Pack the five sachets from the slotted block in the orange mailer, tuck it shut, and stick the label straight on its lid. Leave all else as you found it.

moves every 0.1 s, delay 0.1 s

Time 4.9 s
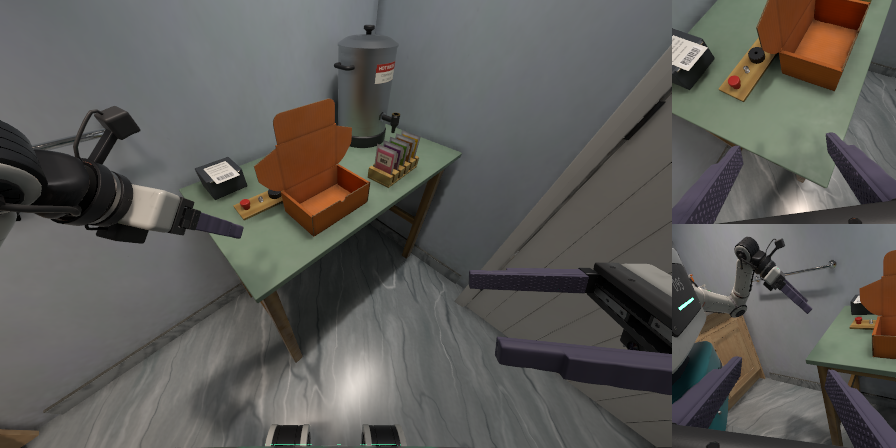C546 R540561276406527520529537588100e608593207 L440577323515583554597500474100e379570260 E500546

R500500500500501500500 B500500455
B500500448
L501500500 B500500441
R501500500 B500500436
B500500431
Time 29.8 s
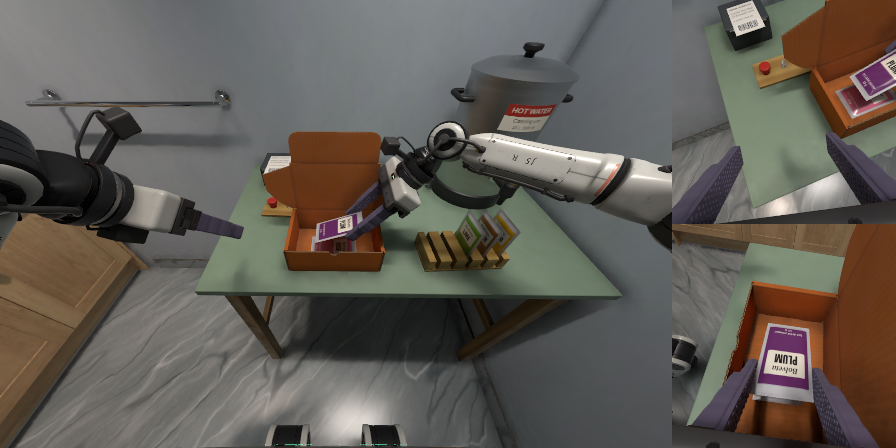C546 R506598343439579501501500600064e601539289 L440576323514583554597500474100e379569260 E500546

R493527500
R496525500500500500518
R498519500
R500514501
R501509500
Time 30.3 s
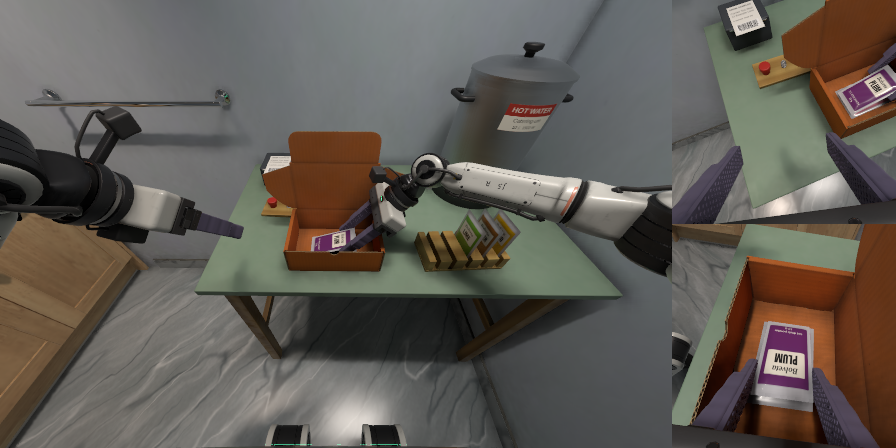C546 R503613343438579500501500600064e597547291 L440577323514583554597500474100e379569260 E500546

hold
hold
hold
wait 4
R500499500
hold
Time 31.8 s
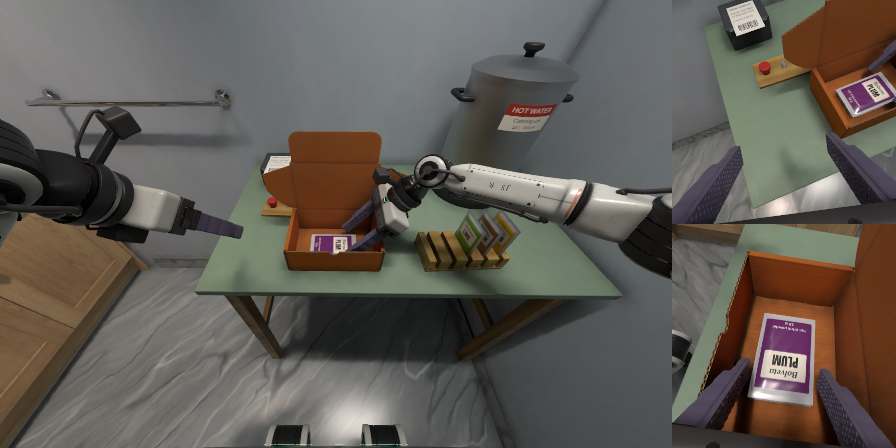C546 R506610343439579501501500600082e600544289 L440577323514583554597500474100e379569260 E500546

R518468498500500498500
R521467495500500494519
R526470492500499488500
R533476490500498482500
R541484489500498476500e498465499
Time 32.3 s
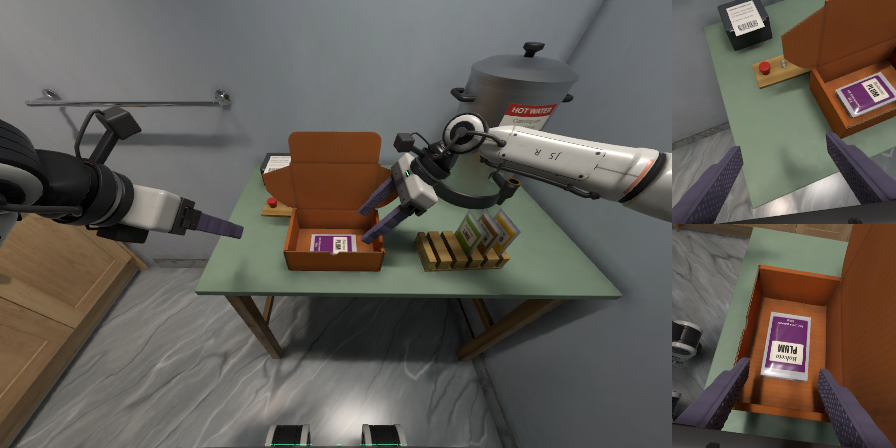C546 R518593340449586501500499600082e606532286 L440577323514583554597500474100e379569260 E500546

R548491489500498472500
R552496492500498469500
R553498496500499468500
R553497499500499468500
R553496502500499469500
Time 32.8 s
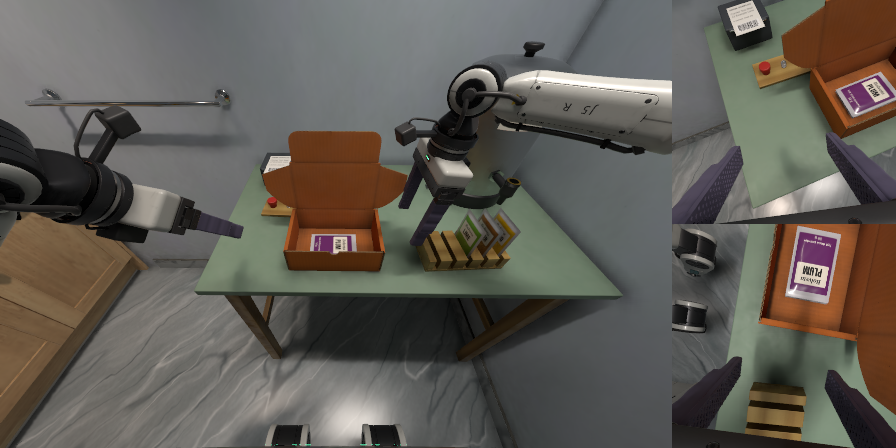C546 R542589336495600501498499600101e603519286 L440577323514583554597500474100e379569260 E500546

R550495504500499470500
R547494505500499472500e482487507
R540494505500499476500
R531494504501499482500
R517497502501500490500
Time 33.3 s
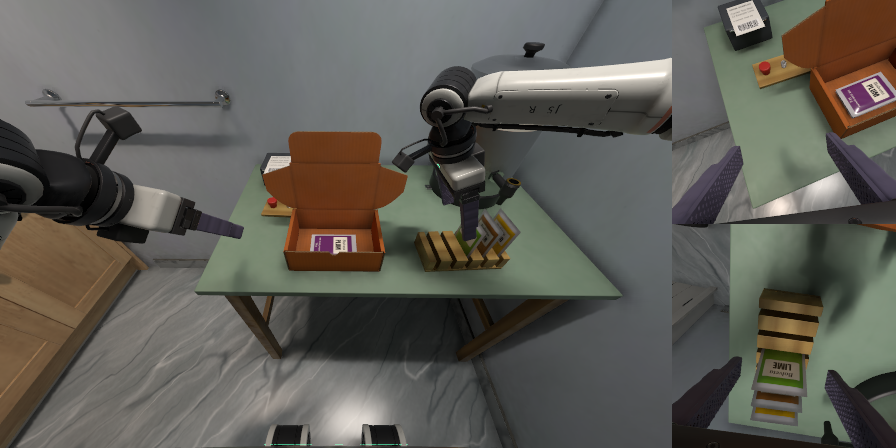C546 R570586338548588502495500600101e594512289 L440577323514583554597500474100e379569260 E500546

R505499500500500496500
hold
hold
hold
hold
R500501500
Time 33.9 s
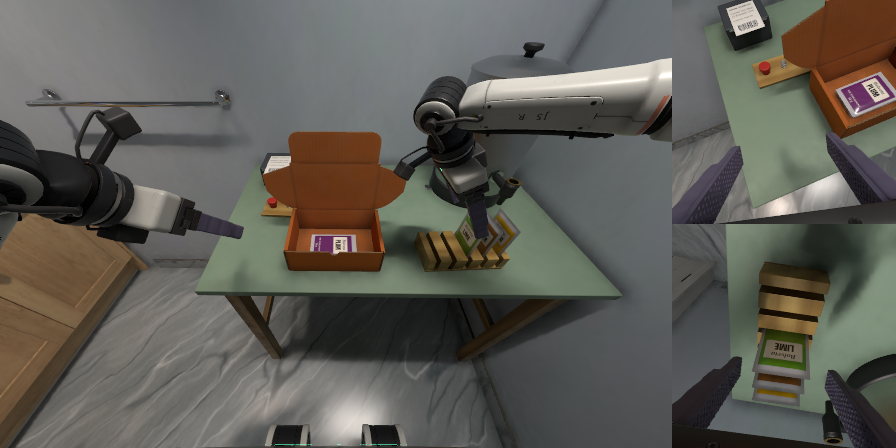C546 R573585338553585502495500600101e593512290 L440577323514583554597500474100e379569260 E500546

hold
R500501500
hold
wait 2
R506509501
R512519501
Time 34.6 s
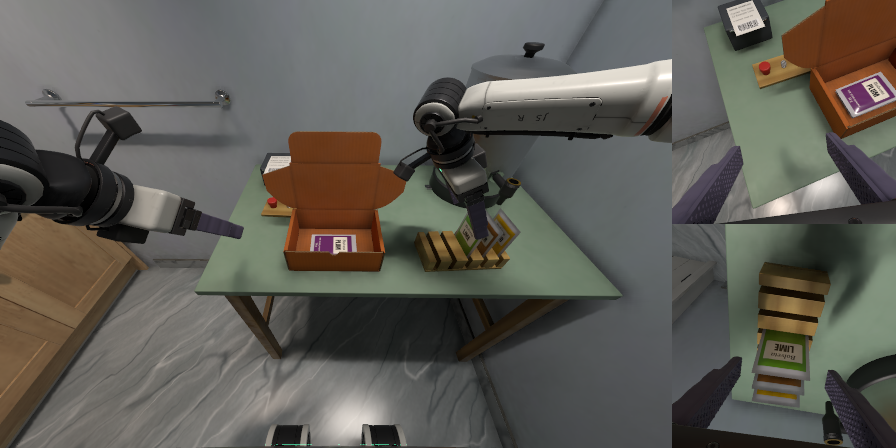C546 R573586339553585502495500600101e593512290 L440577323514583554597500474100e379569260 E500546

R513522500
R512520500
R509515500
R507511500500500500462
R503506501
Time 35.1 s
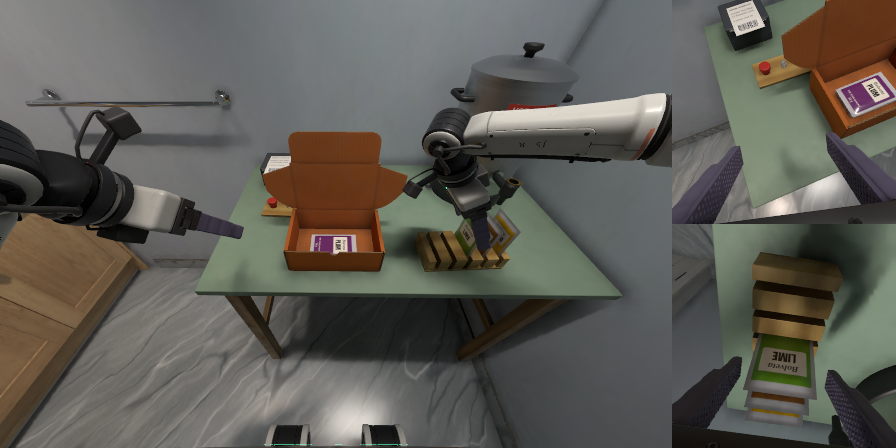C546 R579596339553585502495500600101e597517289 L440577323514583554597500474100e379569260 E500546

hold
R500500500
hold
R501501500
hold
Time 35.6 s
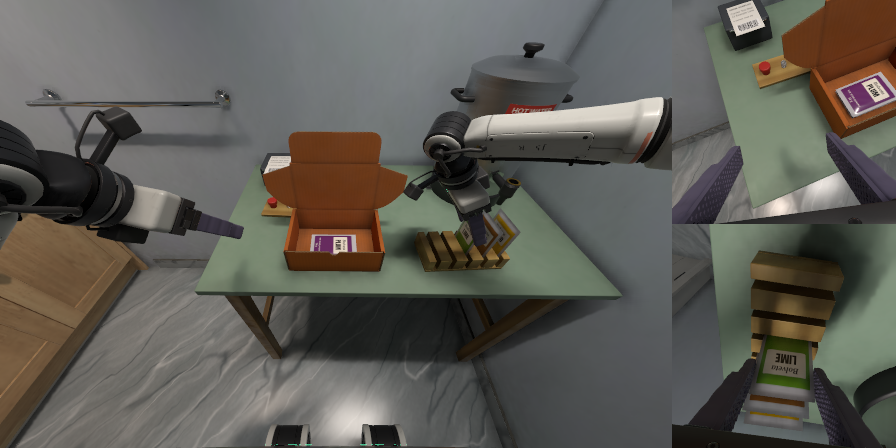C546 R580597339553585502495500600065e597518289 L440577323514583554597500474100e379569260 E500546

hold
hold
R500494500
R500486500
R499478500500500501500
R496475500500500502500
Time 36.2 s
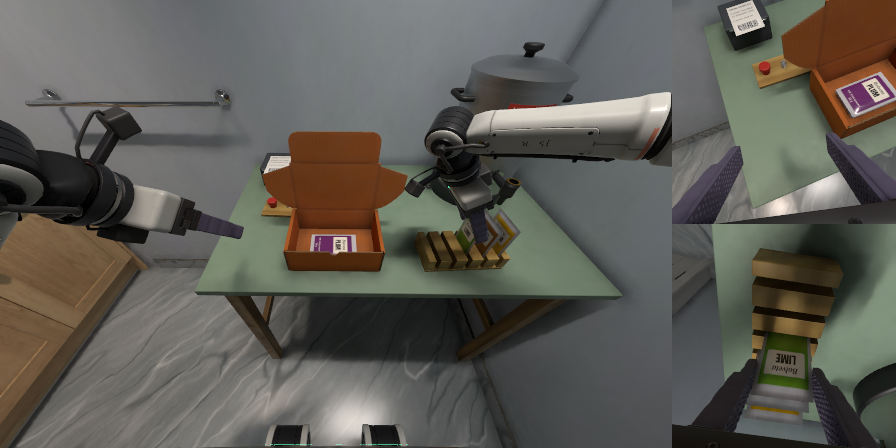C546 R580593339553585502495500600064e598515288 L440577323514583554597500474100e379569260 E500546

R489474500500500506500
R479475500499500510500
R468479500499500516500
R457485500499500521500
R449491501498501525500e501500499
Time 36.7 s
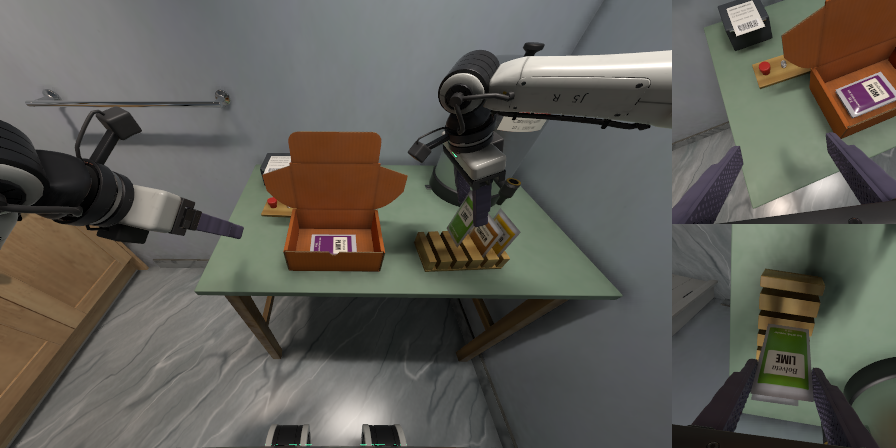C546 R571581339539592502495500600064e599512286 L440577323514583554597500474100e379569260 E500546

R443496502498502528500
R439500502499502529500
R439505502500503528500
R440510503500503528500
R441515504500502529500
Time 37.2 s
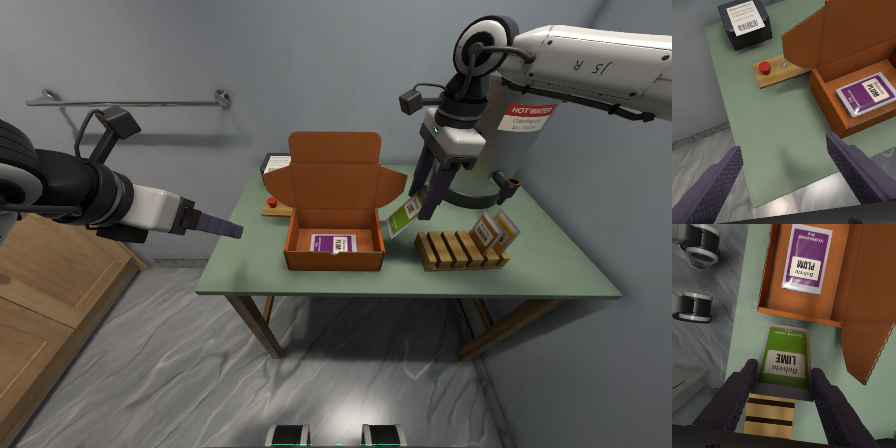C546 R536579340484599499499500600064e600519288 L440577323514583554597500474100e379569260 E500546

R446518505501502528500
R453520505501501525500e506529500
R464519505500501521500
R474516505500501516500
R486510503501501509500
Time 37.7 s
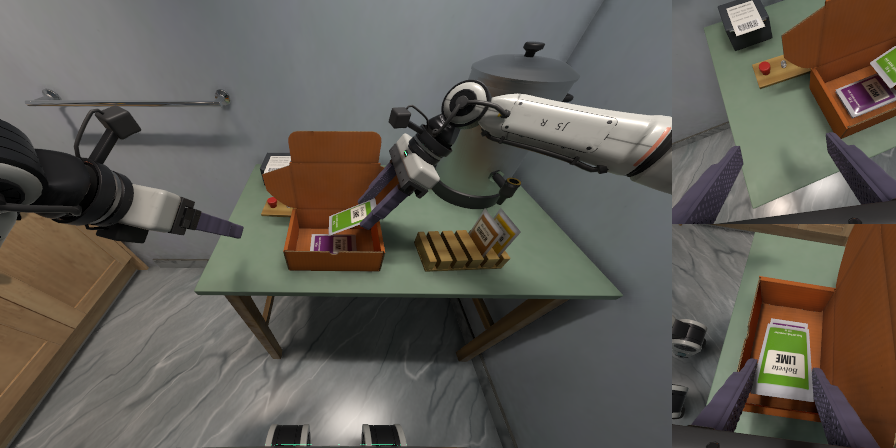C546 R511588342443582500501501600064e602534288 L440577323514583554597500474100e379569260 E500546

hold
hold
hold
R497509500
R493518500
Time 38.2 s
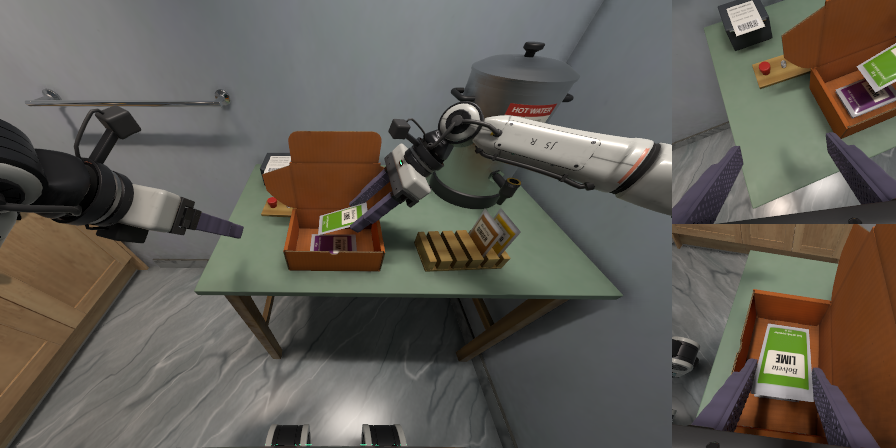C546 R509590343439579501502500600064e603535288 L440577323514583554597500474100e379569260 E500546

R491526500
R490530500
R491532500
R493531500500500500517
R496525500
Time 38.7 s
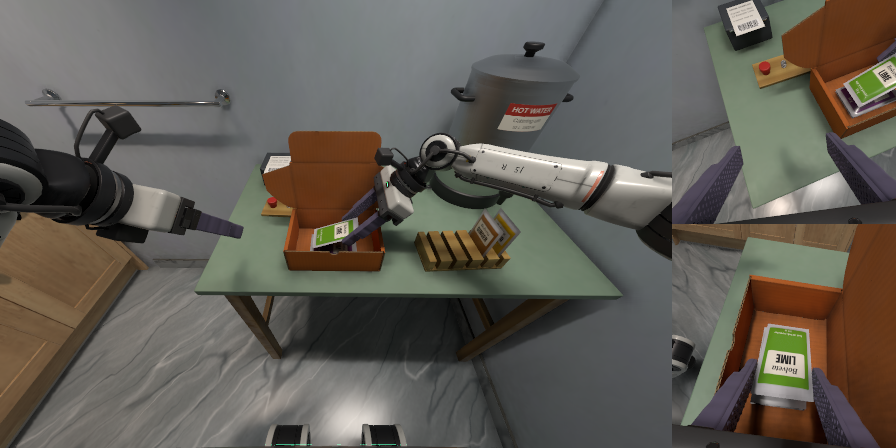C546 R504605343439579501501500600064e598543290 L440577323514583554597500474100e379569260 E500546

R498518500
R500510500500500500500
hold
hold
hold
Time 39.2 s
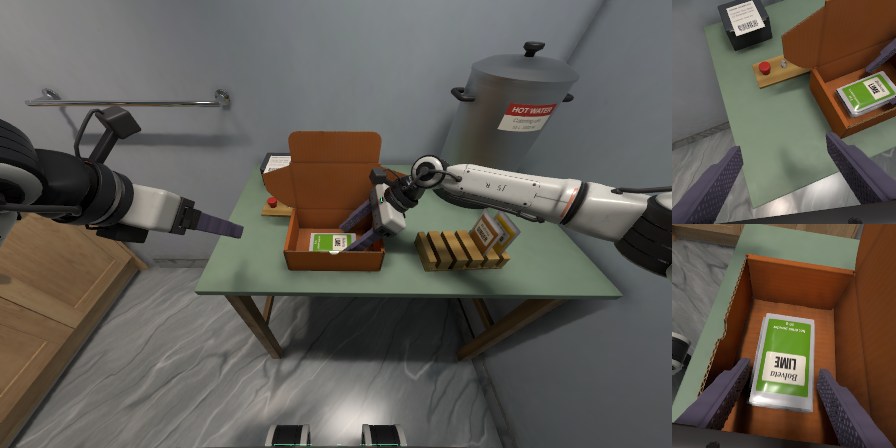C546 R503612343438579501501500600081e598546290 L440577323514583554597500474100e379569260 E500546

R501500500
hold
hold
hold
R505493500
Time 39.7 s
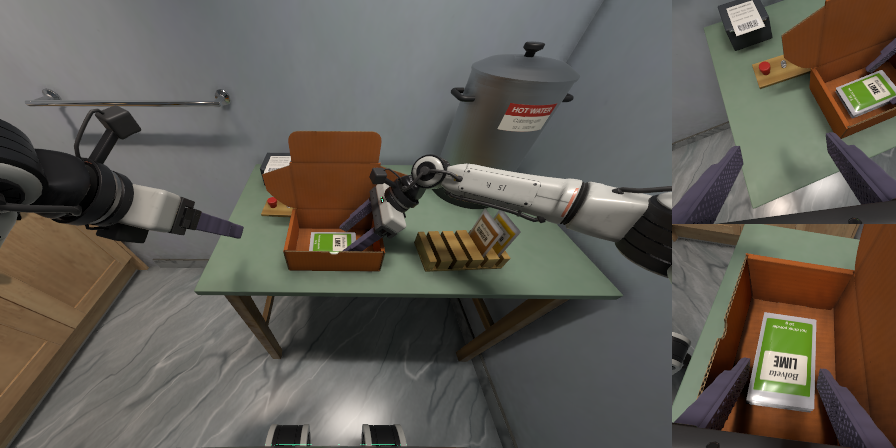C546 R503612343438579501501500600081e598546290 L440577323514583554597500474100e379569260 E500546

R510485500
R513477500
R516473499
R520470497500500496500
R524470494499499492519e510473495
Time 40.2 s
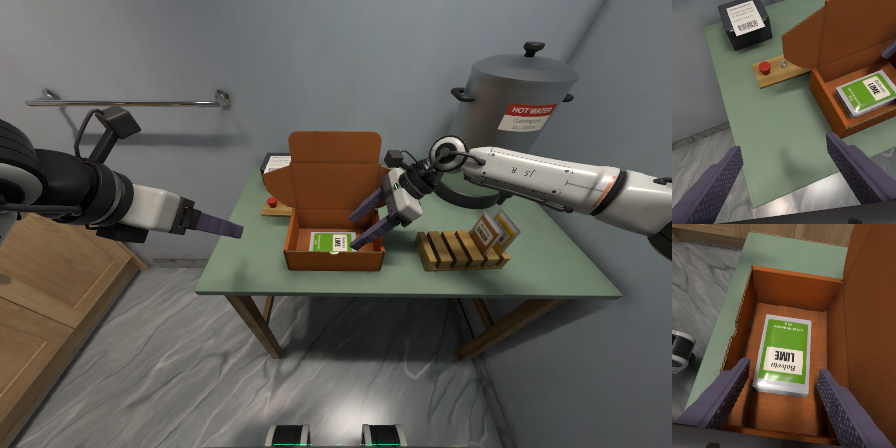C546 R510601342439579501502500600081e602542288 L440577323514583554597500474100e379569260 E500546

R530473491499499487500
R537479488499499481500
R546487489500499475500
R553494491500498471500
R558498494500498470500
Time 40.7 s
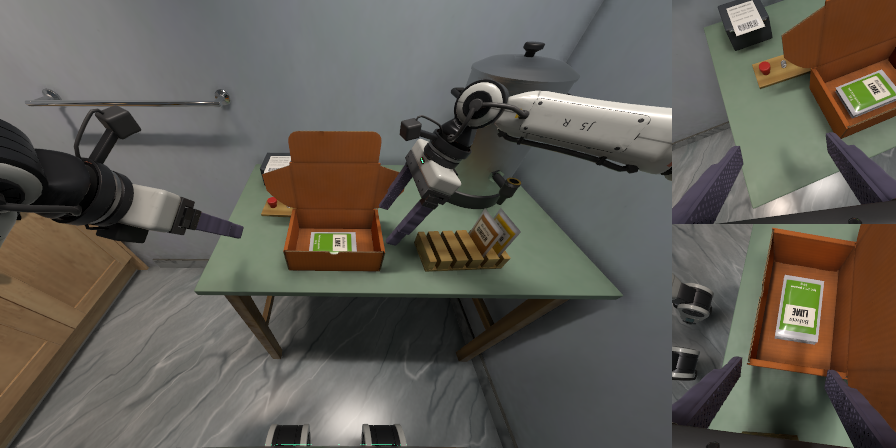C546 R533590337474597500499499600100e606524285 L440577323514583554597500474100e379569260 E500546

R561499498500499469500
R563497501500499469500e490479502
R563495504500499469500
R561493505500499470500
R555493505500499473500
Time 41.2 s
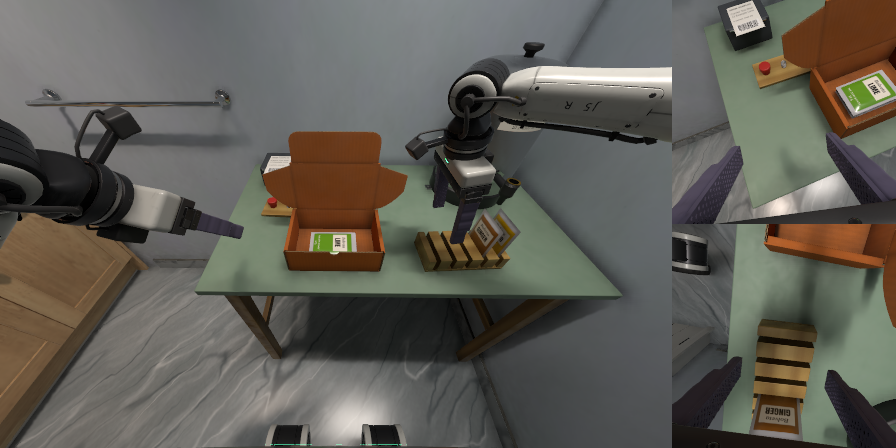C546 R564588337524597501498500600100e603516285 L440577323514583554597500474100e379569260 E500546

R545493505501498477500
R533495503501498482500
R518497502500499490500
hold
hold
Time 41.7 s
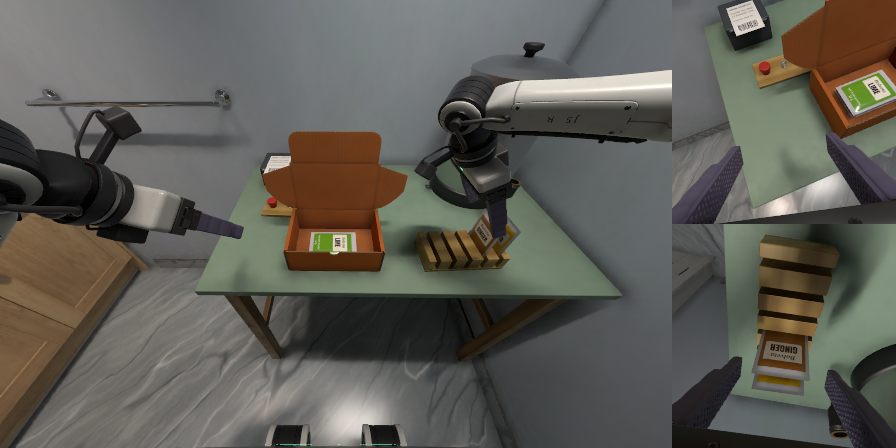C546 R582585339553585502495500600100e600513286 L440577323514583554597500474100e379569260 E500546

hold
R506510500
R512519500
R514522500
R512520501
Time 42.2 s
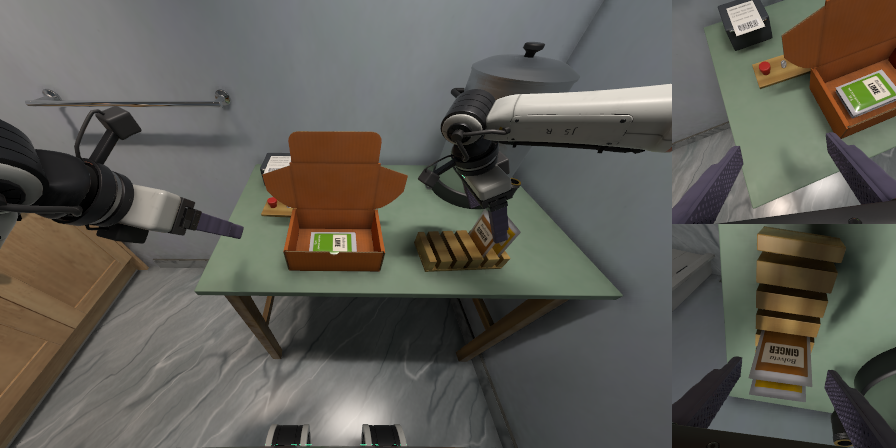C546 R586592339553585502495500600100e602516286 L440577323514583554597500474100e379569260 E500546

R509515501
R506511500500500500462
R504506500
hold
R500501500
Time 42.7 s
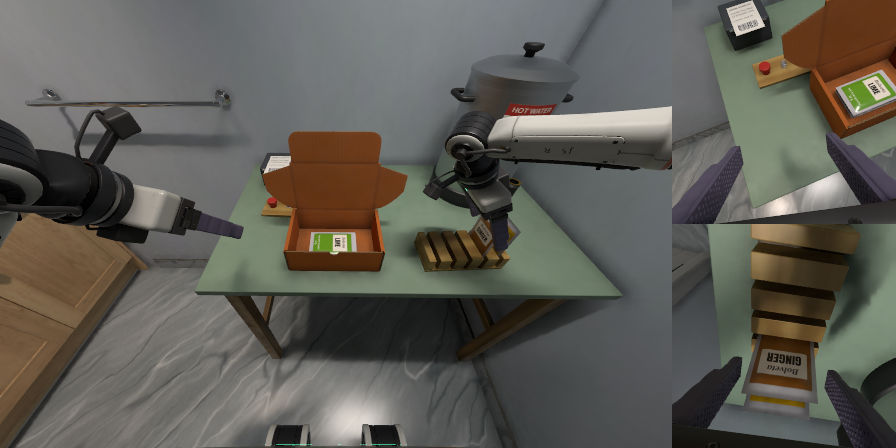C546 R589597339553585502495500600100e603519286 L440577323514583554597500474100e379569260 E500546

hold
R500500500
hold
hold
hold
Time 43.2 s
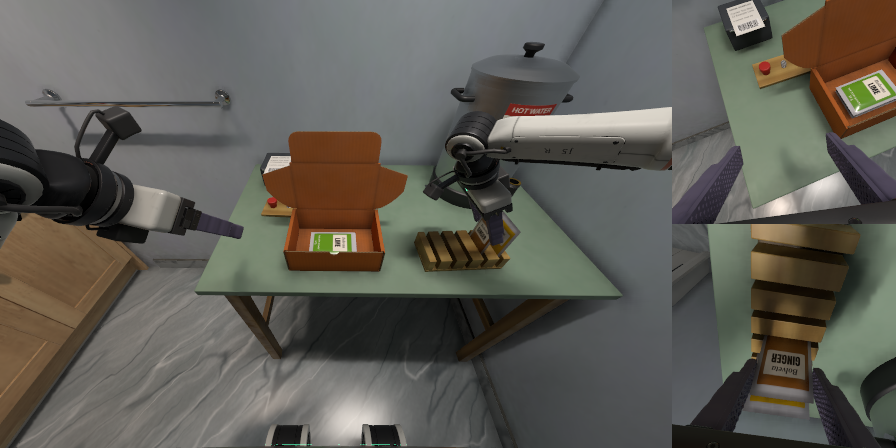C546 R589597339553585502495500600064e603519286 L440577323514583554597500474100e379569260 E500546

hold
R500493500
R500485500
R498477500500500501500e500487496
R495474500500500503500
R484474500501501507500
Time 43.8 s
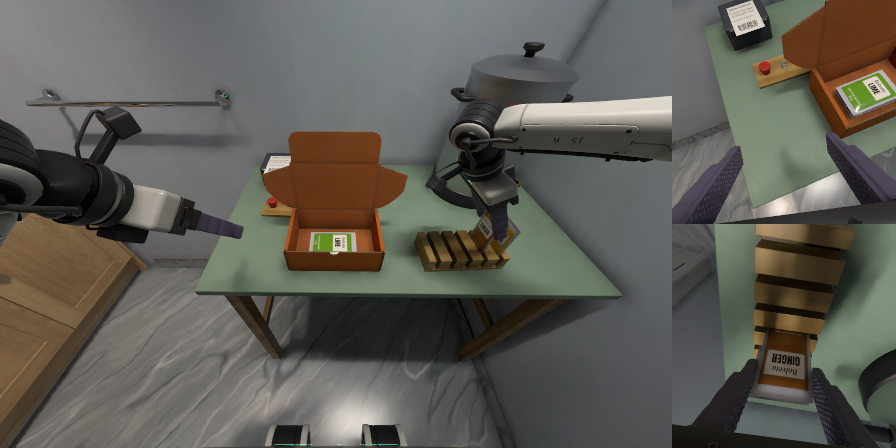C546 R589589339552585502495500600064e604514284 L440577323514583554597500474100e379569260 E500546

R473477499500501512500
R459483500500501517500
R448488502500501522500
R440493504499501526500
R435496505499501528500
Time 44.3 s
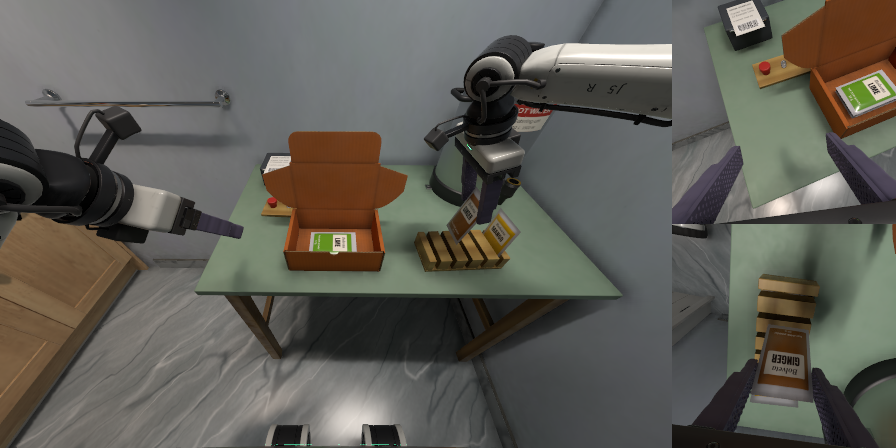C546 R568579340523597502497498600064e603513284 L440577323514583554597500474100e379569260 E500546

R434500504499501529500e498509505
R434503504498501529500
R435509503499501529500
R436514502499501528500
R442517502500501526500
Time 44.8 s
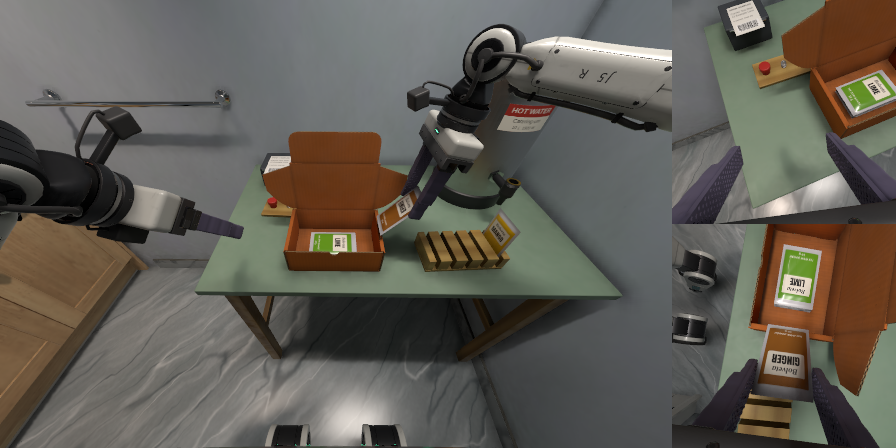C546 R532581342471596499499500600064e602522287 L440577323514583554597500474100e379569260 E500546

R448519502501501524500
R459519502501501520500
R470515502501501515500
R483509502501501508500
hold
